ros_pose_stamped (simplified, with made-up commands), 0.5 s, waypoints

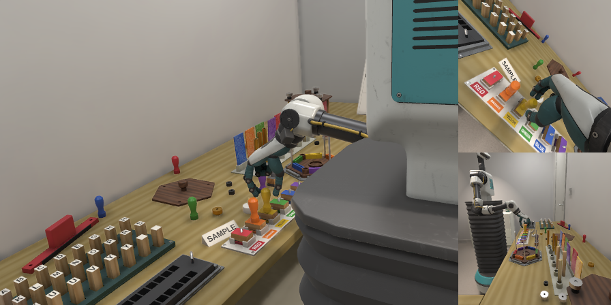R 460 -346 87, 0 -1 -100, 97 24 0, 32, tips 15 23 124, 24 71 126, 6 70 125, -10 41 65, -21 39 59. Base. Camera -100 547 546, 56 -76 -32, -82 -56 -10
pose: {position: {x: 0.4599, y: -0.3464, z: 0.0867}, orientation: {x: 0.617, y: 0.787, z: -0.003, w: 0.001}}
gripper: {position: 0.0324}
thumb: {thumb_x: 0.0149, thumb_y: 0.0232, thumb_z: 0.1242}
index: {index_x: 0.0236, index_y: 0.0707, index_z: 0.1256}
middle: {middle_x: 0.0059, middle_y: 0.0704, middle_z: 0.1250}
ring: {ring_x: -0.0096, ring_y: 0.0408, ring_z: 0.0652}
little: {little_x: -0.0214, little_y: 0.0394, little_z: 0.0593}
base: {forward: 0.0000, left: 0.0000, turn_left: 0.000}

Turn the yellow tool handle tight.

pose: {position: {x: 0.4602, y: -0.3474, z: 0.0874}, orientation: {x: 0.148, y: 0.989, z: -0.001, w: -0.004}}
gripper: {position: 0.0322}
thumb: {thumb_x: 0.0143, thumb_y: 0.0224, thumb_z: 0.1241}
index: {index_x: 0.0236, index_y: 0.0706, index_z: 0.1256}
middle: {middle_x: 0.0058, middle_y: 0.0712, middle_z: 0.1250}
ring: {ring_x: -0.0096, ring_y: 0.0398, ring_z: 0.0662}
little: {little_x: -0.0216, little_y: 0.0395, little_z: 0.0590}
